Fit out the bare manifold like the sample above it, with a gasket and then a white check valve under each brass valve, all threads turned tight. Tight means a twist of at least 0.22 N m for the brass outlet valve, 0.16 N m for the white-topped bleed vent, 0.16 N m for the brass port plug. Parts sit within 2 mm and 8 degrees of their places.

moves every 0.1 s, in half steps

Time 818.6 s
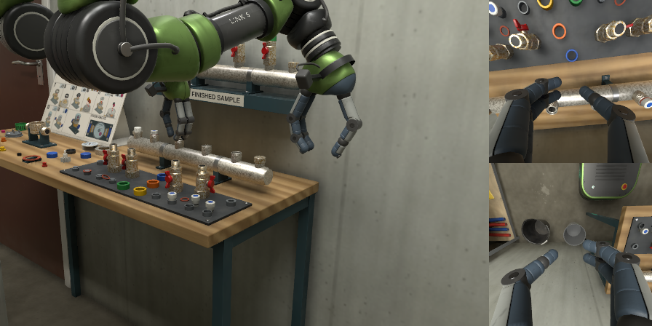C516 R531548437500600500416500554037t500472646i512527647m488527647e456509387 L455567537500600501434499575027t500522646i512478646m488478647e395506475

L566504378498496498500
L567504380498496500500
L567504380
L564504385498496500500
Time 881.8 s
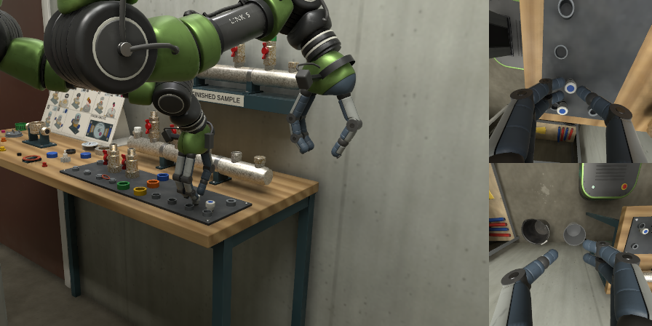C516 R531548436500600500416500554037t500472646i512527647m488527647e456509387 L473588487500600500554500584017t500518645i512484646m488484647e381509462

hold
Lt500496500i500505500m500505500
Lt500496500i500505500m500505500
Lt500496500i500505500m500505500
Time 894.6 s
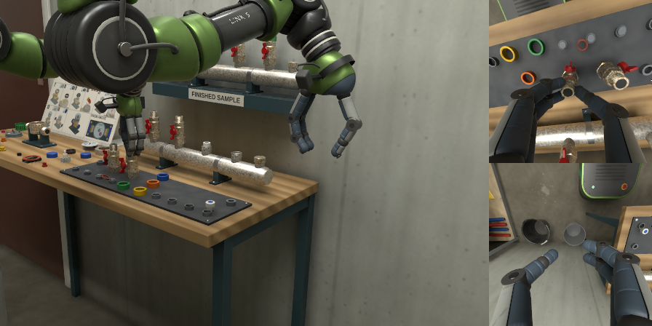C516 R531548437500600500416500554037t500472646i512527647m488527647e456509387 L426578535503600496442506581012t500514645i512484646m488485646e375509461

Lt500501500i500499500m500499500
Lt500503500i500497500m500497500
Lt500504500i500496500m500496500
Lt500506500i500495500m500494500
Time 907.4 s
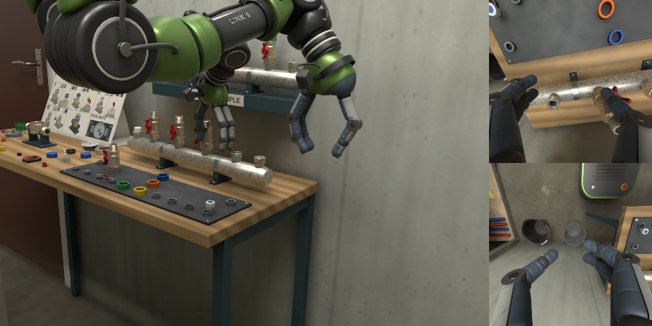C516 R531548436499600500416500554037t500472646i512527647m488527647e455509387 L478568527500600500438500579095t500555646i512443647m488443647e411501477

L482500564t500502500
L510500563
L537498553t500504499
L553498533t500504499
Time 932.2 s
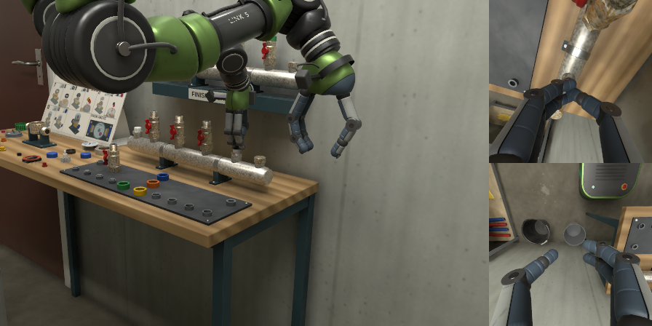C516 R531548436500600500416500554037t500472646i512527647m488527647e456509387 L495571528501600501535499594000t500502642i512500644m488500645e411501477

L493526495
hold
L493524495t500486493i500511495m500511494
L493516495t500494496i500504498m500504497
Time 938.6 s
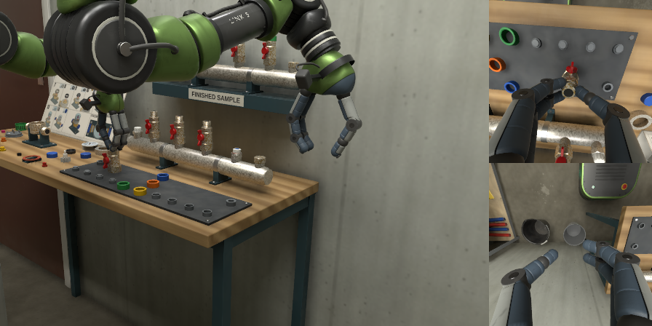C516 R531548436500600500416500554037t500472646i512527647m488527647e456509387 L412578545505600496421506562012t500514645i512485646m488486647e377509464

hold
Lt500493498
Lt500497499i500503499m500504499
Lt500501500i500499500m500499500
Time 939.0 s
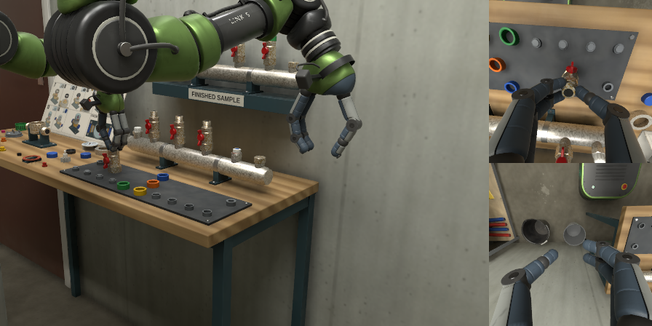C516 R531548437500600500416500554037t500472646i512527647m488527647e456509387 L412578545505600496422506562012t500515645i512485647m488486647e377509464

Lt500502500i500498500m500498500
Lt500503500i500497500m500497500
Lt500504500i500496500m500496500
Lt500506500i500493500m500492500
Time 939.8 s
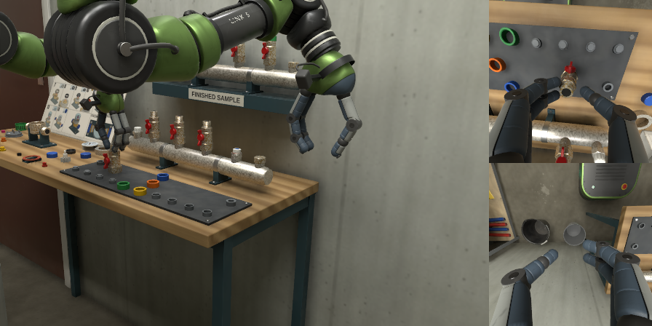C516 R531548437500600500416500554037t500472646i512527647m488527647e456509387 L412578545505600496422506562029t500523645i512477647m488477646e377509464

Lm500501500
hold
hold
hold
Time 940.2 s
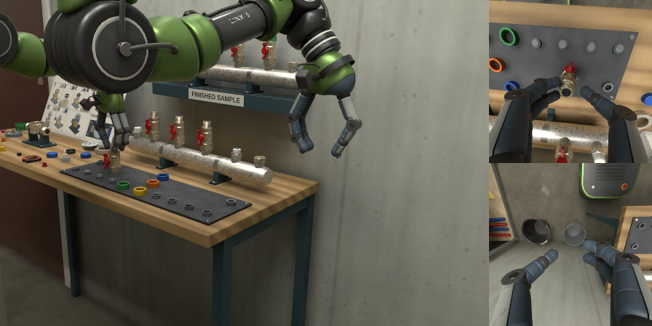C516 R531548437500600500416500554037t500472646i512527647m488527647e456509387 L412578545505600496422506562029t500523645i512477647m488478646e377509464

L500498500505524503500
L500500500510562508500
L502500500510596508500
L502500498507612505500
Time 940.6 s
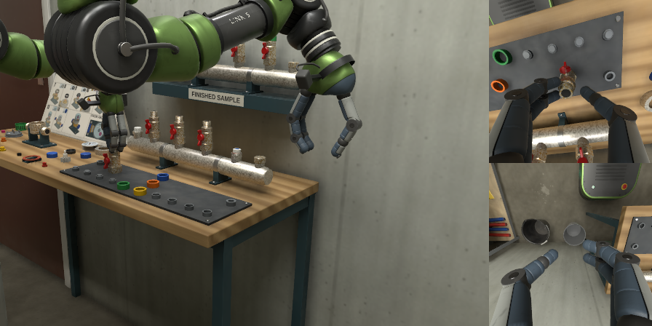C516 R531548437500600500416500554037t500472646i512527647m488527647e456509387 L412578545500600499450501586029t500523645i512477647m488478646e374509460

L500498500504592501500
L500498500504556499500
L498498500
hold
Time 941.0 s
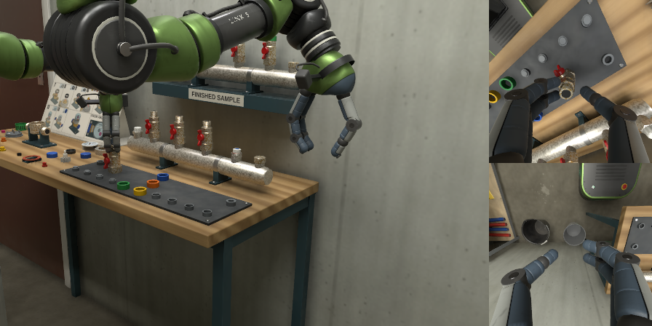C516 R531548436500600500416500554037t500472646i512527647m488527647e456509387 L412578545500600500481500598029t500523645i512477647m488478646e371509455

L500498498500500500500
L500500498
hold
hold
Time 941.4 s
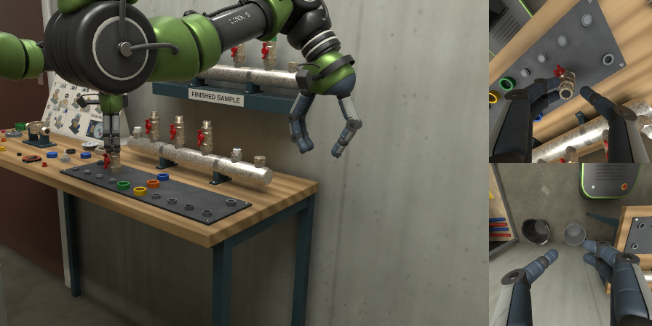C516 R531548437500600500416500554037t500472646i512527647m488527647e456509387 L412578545500600500480500598029t500523645i512477647m488478646e371509455

L501498494
L504498491
hold
hold
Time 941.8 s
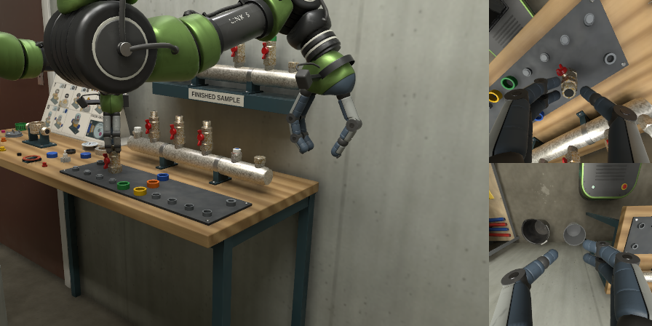C516 R531548437500600500416500554037t500472646i512527647m488527647e456509387 L413578544500600500480500598029t500523645i512477647m488478646e371509454

hold
Li500501500
Lt500496500i500505500m500505500
hold
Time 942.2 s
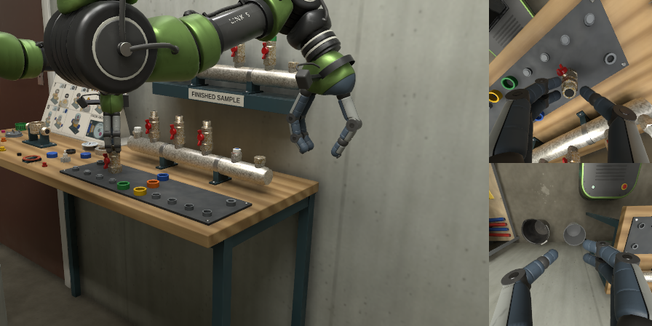C516 R531548437500600500416500554037t500472646i512527647m488527647e456509387 L413578544500600500480500598025t500522645i512479647m488480647e371509454

Lt500496500i500505500
Lt500496500i500505500m500505500
Lt500496500i500505500m500505500
Lt500496500i500505500m500505500
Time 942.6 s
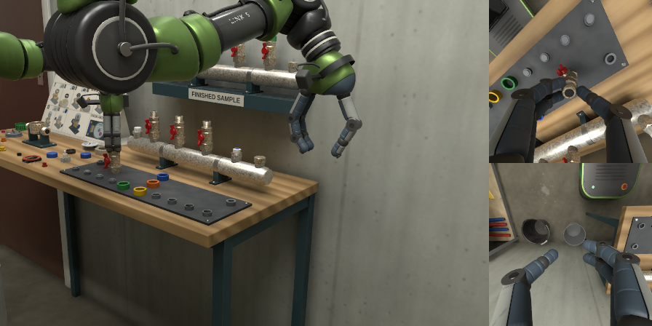C516 R531548437500600500416500554037t500472646i512527647m488527647e456509387 L413578544500600500480500598015t500517645i512485647m488485647e371509454

Lt500496500i500505500m500505500
Lt500499499i500502499m500501499
Lt500496498i500504498m500504498
Lt500493497i500506497m500505497
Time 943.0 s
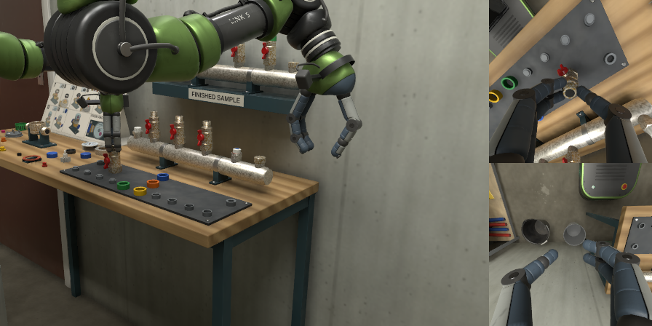C516 R531548437500600500416500554037t500472646i512527647m488527647e456509387 L413578544500600500480500598013t500516645i512486647m488486646e371509454

L507484494t500494498i500504498m500504498
L522462487
L550446476m500505499
L582440465t500496499
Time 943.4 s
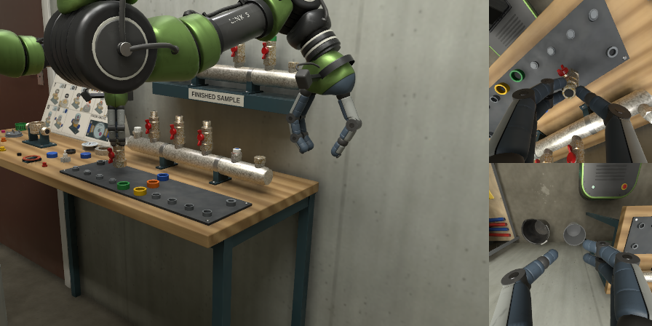C516 R531548437500600500416500554037t500472646i512527647m488527647e456509387 L418572542500600500480500598012t500515645i512486647m488486647e371509454

L607442455t500495498i500505498m500506498
L617446448t500494498i500506498
L619446448t500493498i500507498m500507498
L619446446m500507497
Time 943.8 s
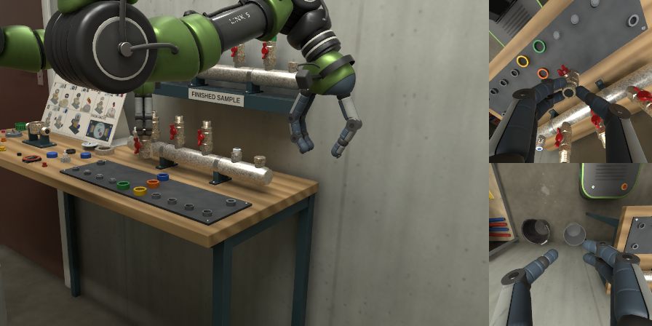C516 R531548437500600500416500554037t500472646i512527647m488527647e456509387 L438563533500600501480499598012t500515645i512486647m488486647e374509460

L619446448498486498500
L617446448495468497500
L620448452495452497500
L621450456495444497500
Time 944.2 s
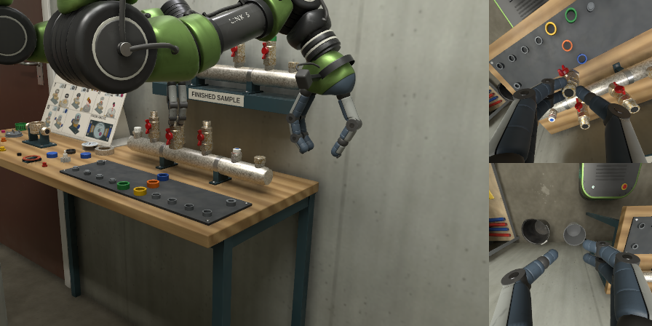C516 R531548437500600500416500554037t500472646i512527647m488527647e456509387 L459555525501600499462501592012t500515645i512486647m488486647e387509468

L626454469495440497500
L628460485495438497500
L629472507495440497500
L628486528495440497500
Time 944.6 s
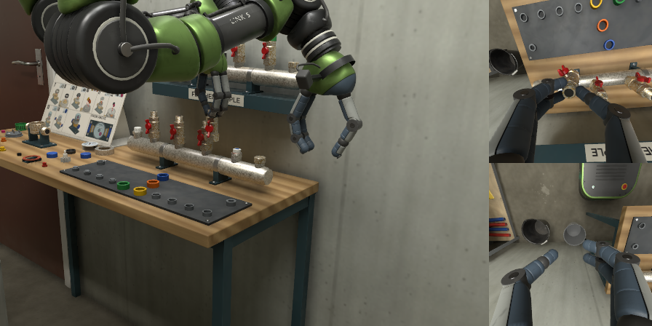C516 R531548436500600500416500554037t500472646i512527647m488527647e456509387 L482549523503600497432504573012t500515645i512486647m488486647e410502476

L603504536495452497500
L568524530497470497500
L532530515
L512520506
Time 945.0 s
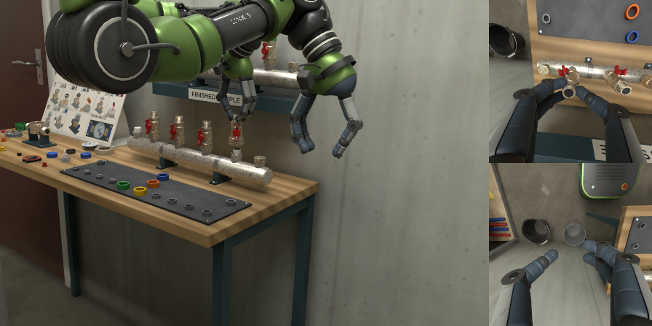C516 R532548437499600500416500554037t500472646i512527647m488527647e455509387 L494553528504600496420506560012t500515645i512486647m488486647e426492484

hold
hold
hold
hold
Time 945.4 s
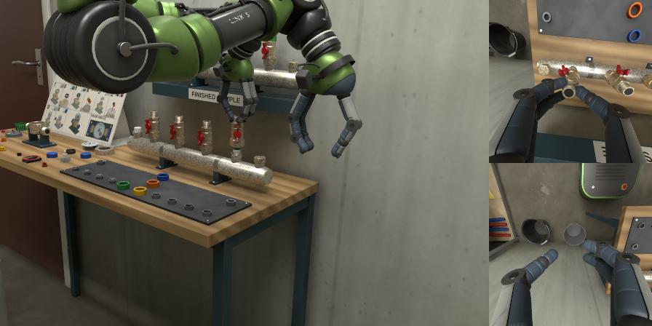C516 R531548436500600500416500554037t500472646i512527647m488527647e455509387 L494553528505600497420506560012t500515645i512486647m488486647e426491484

hold
hold
L496496501
hold
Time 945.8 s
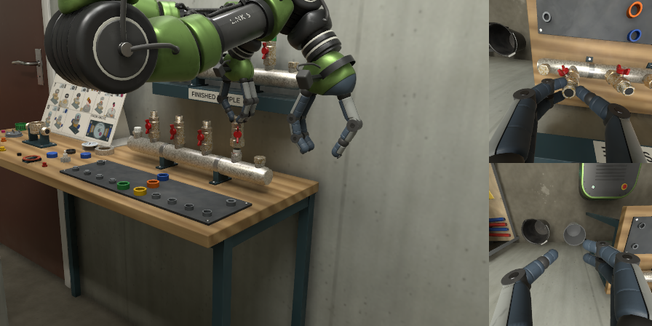C516 R531548436499600500416500554037t500472646i512527647m488527647e455509387 L494553528505600497420506560012t500515645i512486647m488486647e426491484

hold
hold
L498500498
L498512498
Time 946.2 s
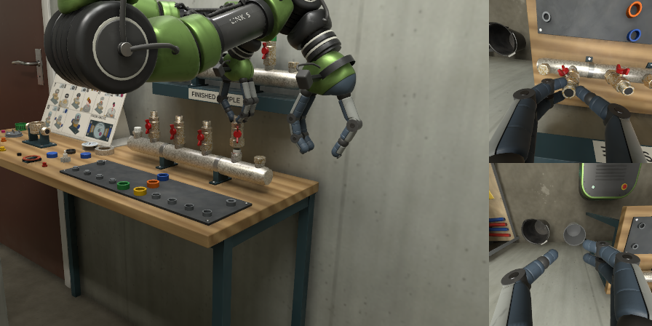C516 R531548436499600500416500554037t500472646i512527647m488527647e455509387 L494553528505600497420506560012t500515645i512486647m488486647e426491484

L498526498
L498530498
L498524498
L498514498
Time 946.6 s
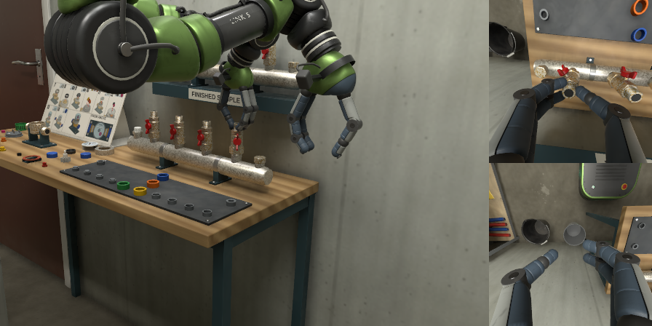C516 R531548436499600500416500554037t500472646i512527647m488527647e455509387 L494558528505600496420506560012t500515645i512486647m488486647e427491484

hold
L498500498
hold
hold
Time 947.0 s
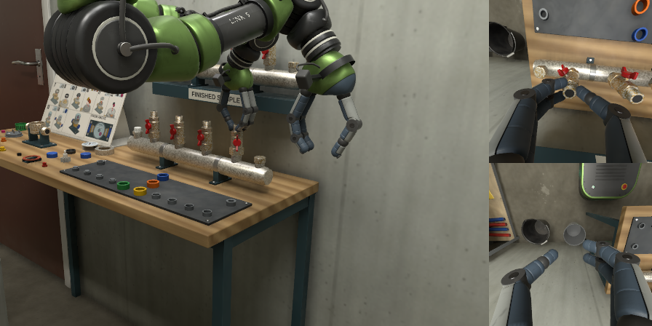C516 R531548436500600500416500554037t500472646i512527647m488527647e455509387 L494559528505600496420506560012t500516645i512487647m488486646e427491484

hold
Lt500505500i500497499m500497499
Lt500510503i500493502m500493502
hold
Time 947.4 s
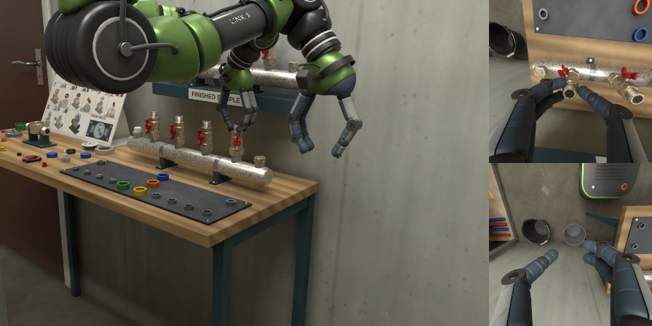C516 R531548436499600500416500554037t500472646i512527647m488527647e455509387 L494559528505600496420506560021t500522647i512483647m488483647e427491484

Lt500510502i500493502m500493502
Lt500510502i500493502m500493502
Lt500510501i500493501m500493501
Lt500510501i500493501m500493501
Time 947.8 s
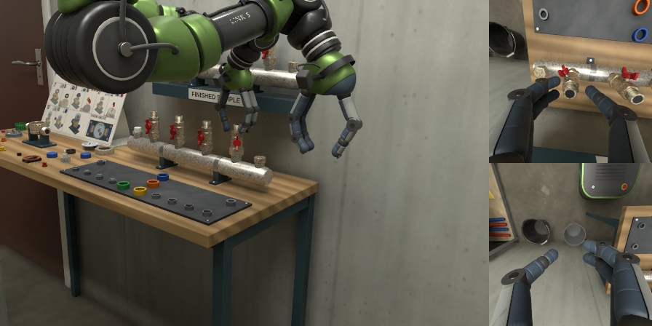C516 R531548436499600500416500554037t500472646i512527647m488527647e455509387 L494559528505600497420506560041t500533649i512475649m488475649e427491484

Lt500508500i500493501m500493501
Lt500507500i500493501m500493501
Lt500507499i500494500m500493500
Lt500506499i500495500m500494500
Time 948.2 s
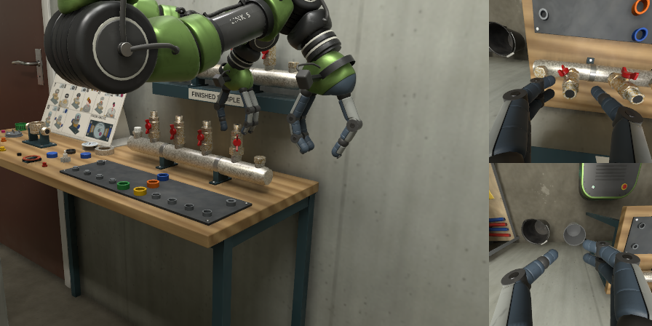C516 R531548436499600500416500554037t500472646i512527647m488527647e455509387 L494559528505600497420506560057t500542649i512468650m488467650e427491484

Lt500506499i500495500m500495500
Lt500507499i500495500m500494500
Lt500507499i500495500m500495500
L502500500500508502500t500502498i500488497m500489497
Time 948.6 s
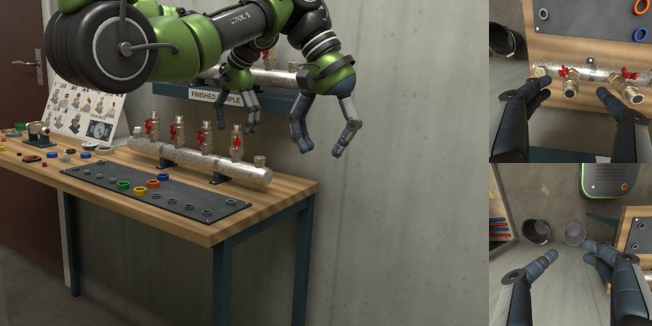C516 R531548436499600500416500554037t500472646i512527647m488527647e455509387 L494559528505600497420506560071t500550647i512462650m488461650e427491484

L510502500503524503500t500508498i500481497m500482497
L524506499503538503500t500509498i500482497m500483497
L540514495505544503500t500508499
L551524482505546503500i500494499
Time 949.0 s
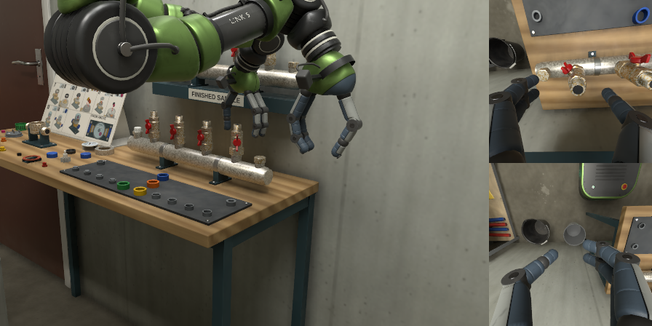C516 R531548436500600500416500554037t500472646i512527647m488527647e455509387 L499561528502600498434503575096t500558645i512444647m488444647e429489484

L557536460505546505500
L550538441505540503500
L541530429504526501500
L520516426
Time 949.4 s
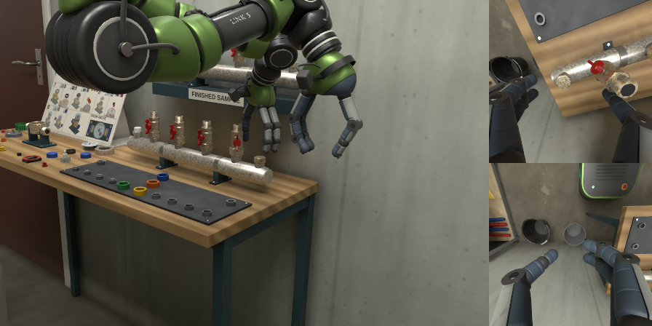C516 R531548436499600500416500554037t500472646i512527647m488527647e455509387 L508567518499600500452499588098t500558645i512443647m488443646e437484480

L496506429
L466502440
L446500459
L435500484
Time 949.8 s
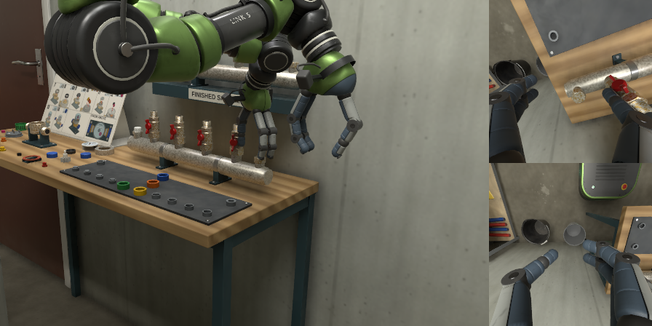C516 R531548436499600500416500554037t500472646i512527647m488527647e455509387 L503567509500600501452499588098t500558645i512443647m488443646e430491474

L433500511
L443500536498500500500
L463498556
L490500564t500502500
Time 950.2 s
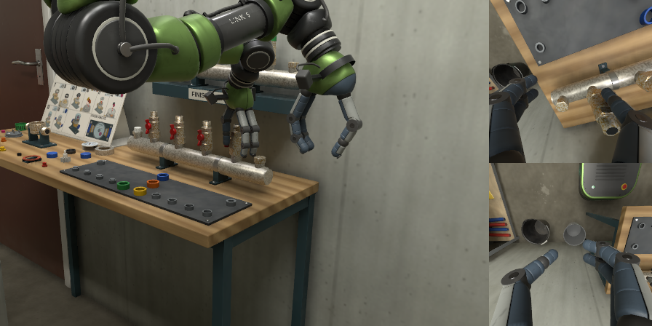C516 R531548436499600500416500554037t500472646i512527647m488527647e455509387 L494568515500600500453500588097t500557646i512443647m488443646e421497474

L518498561t500503500
L541498546
L557498526
L563498498
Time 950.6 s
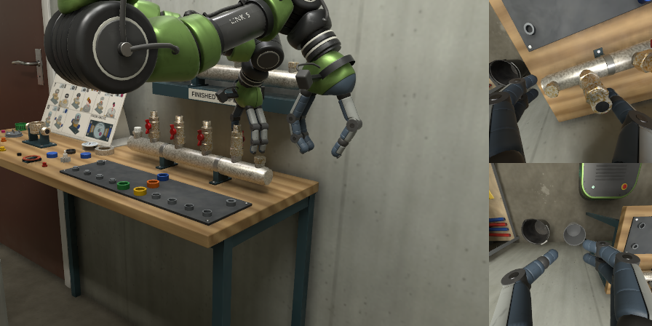C516 R531548437500600500416500554037t500472646i512527647m488527647e456509387 L501568522499600500452500588100t500560646i512443647m488443646e429491480

L557498471
L537498448
L514498435
L485498434t500497500
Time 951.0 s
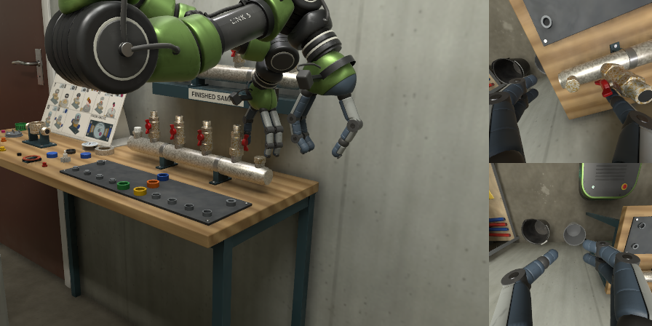C516 R531548436499600500416500554037t500472646i512527647m488527647e455509387 L508568514500600500453500588101t500561645i512443647m488443646e437485478

L458498444
L441498466t500496500
L431500493
L435500521
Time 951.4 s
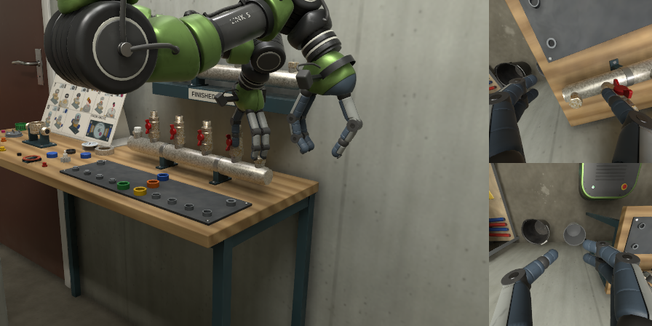C516 R531548436499600500416499554037t500472646i512527647m488527647e455509387 L499568509500600500453500588096t500557645i512443647m488443646e426494473

L449500545
L475500559
L501500566t500503500
L527498557
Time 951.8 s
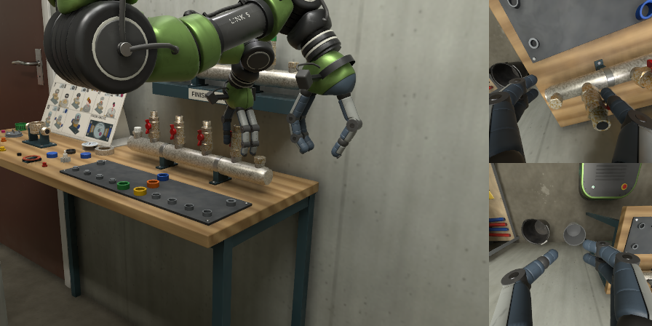C516 R531548436499600500416500554037t500472646i512527647m488527647e456509387 L495568518500600500453500588096t500556646i512443647m488443646e422496476

L548498540t500504500
L561498515
L563498488t500502500
L551498462
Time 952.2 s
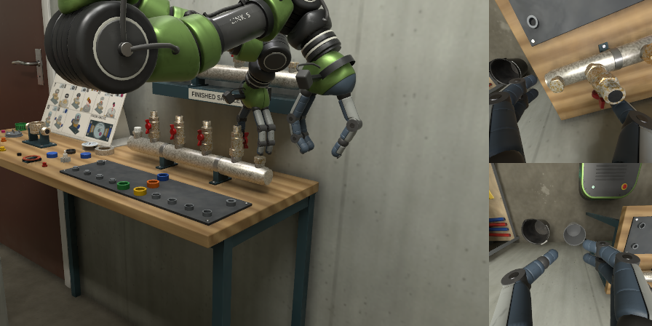C516 R531548437500600500416500554037t500472646i512527647m488527647e455509387 L505568521499600500452500588101t500561645i512443647m488443646e434487480

L530496442t500499500
L503498434
L475498436t500497500
L452498451t500496500
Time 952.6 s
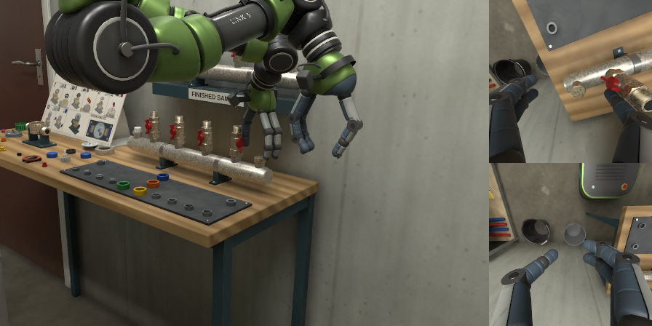C516 R531548436499600500416499554037t500472646i512527647m488527647e455509387 L506568510500600500453500588101t500561645i512443647m488443646e435487476

L435498474t500496501
L431500503
L437500531
L458500551
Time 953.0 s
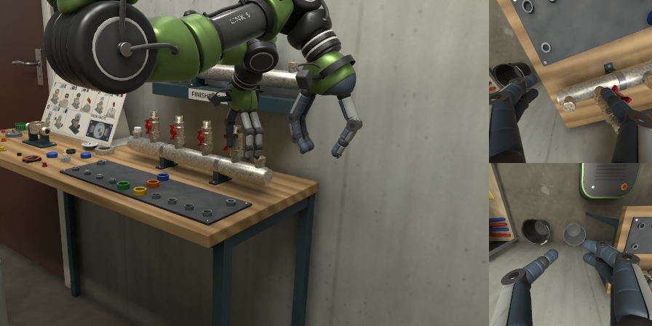C516 R531548436499600500416499554037t500472646i512527647m488527647e455509387 L497568510500600500453500588096t500556646i512443647m488443646e422496473

L482500564
L510500563t500503499
L535498556t500504499
L555498533t500505499
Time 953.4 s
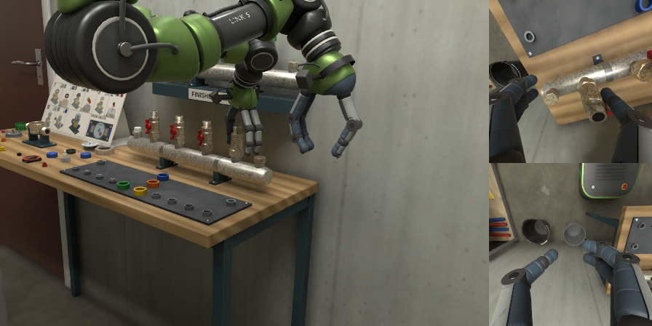C516 R531548436500600500416500554037t500472646i512527647m488527647e456509387 L498568521500600500452500588097t500557646i512443647m488443646e425494478

L563498506t500505499
L560498476
L547498452
L521496440t500498500
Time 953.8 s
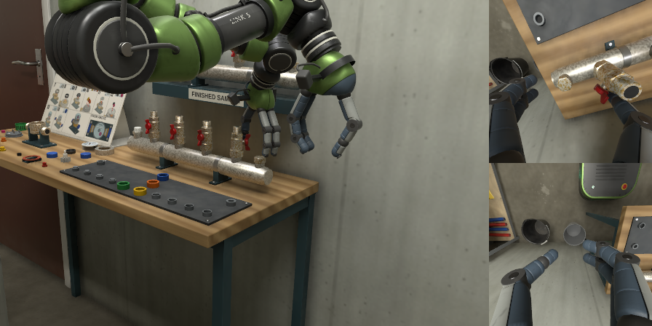C516 R531548437499600500416500554037t500472646i512527647m488527647e455509387 L507568518499600500452500588103t500563644i512443647m488443646e437484480

L493498434t500496501
L469498444t500495501
L454498459t500494501
L450500477t500494501
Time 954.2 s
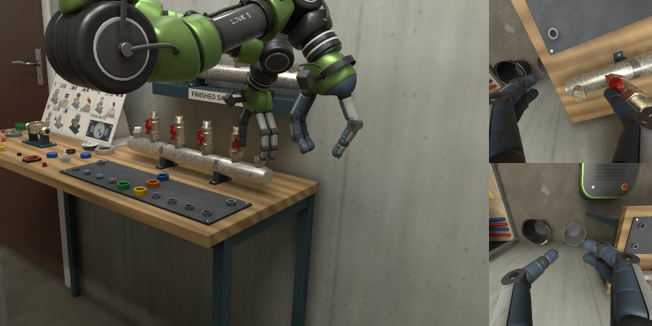C516 R531548436499600500416499554037t500472646i512527647m488527647e455509387 L504568509500600500453500588100t500560645i512443647m488443646e431490475

L453502490t500495501
L461502499
L465504500
L469504499
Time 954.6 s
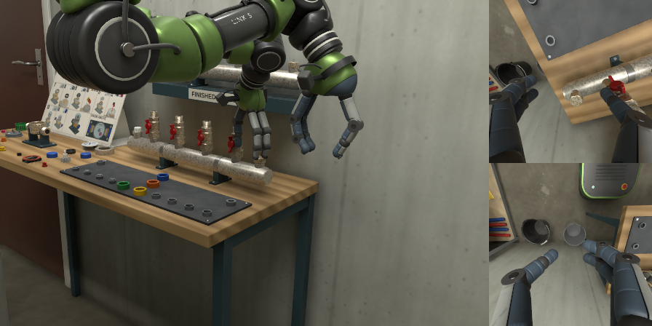C516 R532548437499600500416499554037t500472646i512527647m488527647e455509387 L501567509501600501455500589095t500555646i512443647m488443646e425494473

Lt500502500
Lt500503500
Lt500504499
Lt500505499
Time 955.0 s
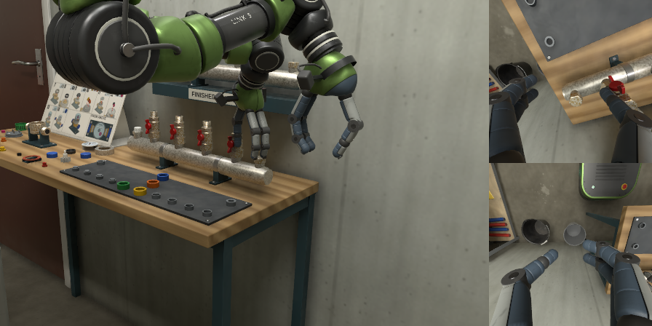C516 R532548436499600500416499554037t500472646i512527647m488527647e455509387 L501567509501600501456500590094t500554646i512443647m488443646e424495473

L477506497t500506499
L479506497t500499499i500504500m500505500
L492506494t500490499i500512500m500513500
L506506490i500512500
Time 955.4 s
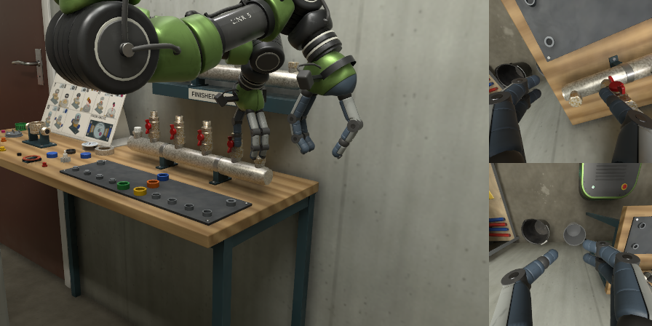C516 R531548436499600500416500554037t500472646i512527647m488527647e455509387 L500568509500600500455500590083t500551645i512449647m488450646e425495473

L514502491t500488500i500512500m500513500
L521490495t500488500i500512500m500512500
L505476493t500488500i500512500m500512500
L480466484t500488500i500512500m500512500
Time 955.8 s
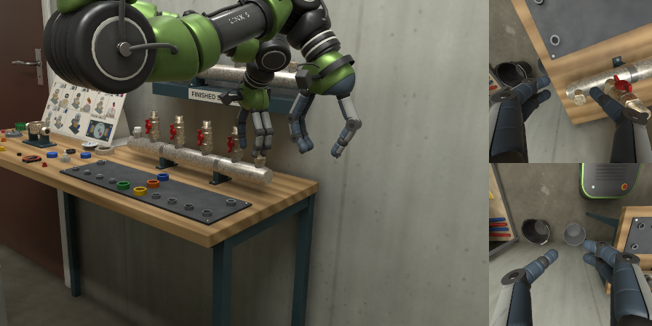C516 R531548436499600500416500554037t500472646i512527647m488527647e455509387 L503566507500600500453500588055t500536645i512463647m488464646e429492473

L443470468500498500500t500488500i500512500m500512500
L412484455t500499500i500501500m500501500
L386502460500496500500t500492498i500506499m500506499
L377514483t500497500i500504500m500503500
